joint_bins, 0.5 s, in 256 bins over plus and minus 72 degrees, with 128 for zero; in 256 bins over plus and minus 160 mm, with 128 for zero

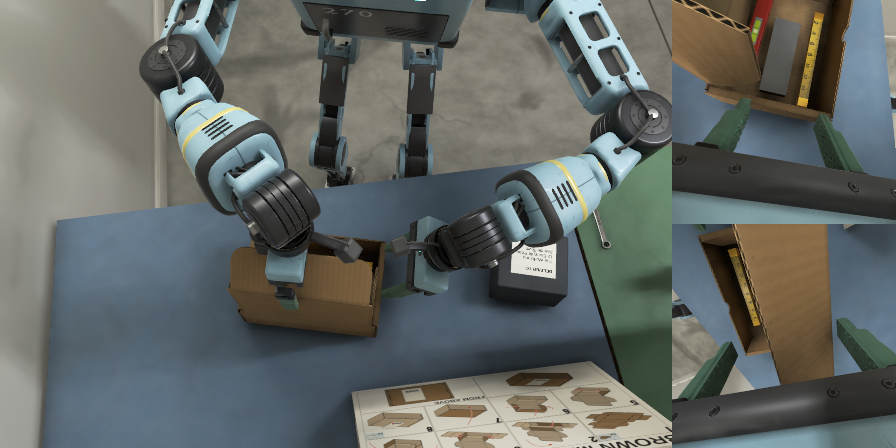R joints 124 6 -74 53 84 -107 -45, 622 -61 233, 0 -1 -100, 100 4 0, 110. L joints 108 36 -81 89 102 -66 -40, 569 82 110, 3 -55 -83, -100 -3 -2, 70. Torso joints 387. Base. Camera 909 62 1098, -38 -8 -92, -14 99 -3

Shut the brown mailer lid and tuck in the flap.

127 135 123 144 136 129 141 254 125 126 124 125 128 132 124 163 128 128 128 128
